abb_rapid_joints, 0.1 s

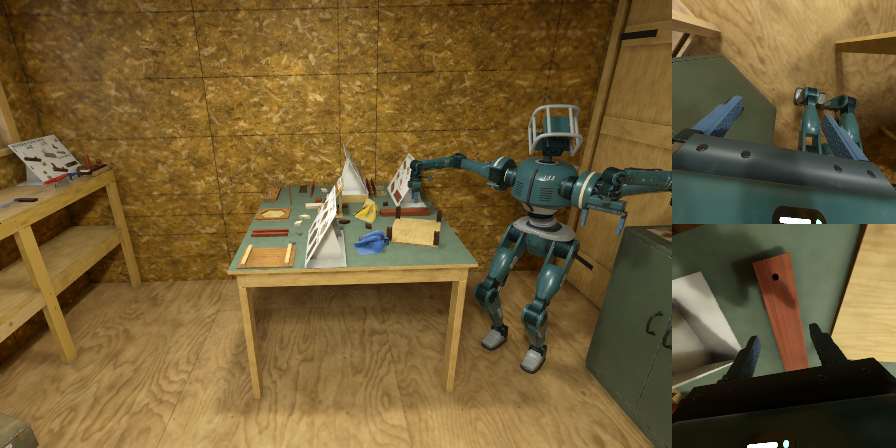R joints 90 108 -88 95 -90 92 -156, 260 -620 98, -1 -1 -100, 61 79 -1, 69. L joints 7 110 13 123 118 -95 36, 308 360 237, 0 0 -100, 0 -100 0, 110. Torso joints 342. Base. Camera 1955 788 839, -56 -73 -38, -79 62 -2
T_ROB_R: MoveAbsJ [89.6,107.8,-88.1,94.6,-90.4,91.8,-155.5], vmax, fine, tool0;
T_ROB_R: g_MoveTo 68.5;
T_ROB_L: MoveAbsJ [7.2,109.9,13.0,123.3,117.8,-95.3,35.7], vmax, fine, tool0;
T_ROB_L: g_MoveTo 110.0;
Set_torso [342.0];
Set_base [0.0,0.0,0.0];

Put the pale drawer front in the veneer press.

T_ROB_R: MoveAbsJ [88.1,107.7,-90.9,94.8,-90.3,87.6,-155.2], vmax, fine, tool0;
T_ROB_R: g_MoveTo 65.5;
Set_base [-0.1,-0.1,0.0];
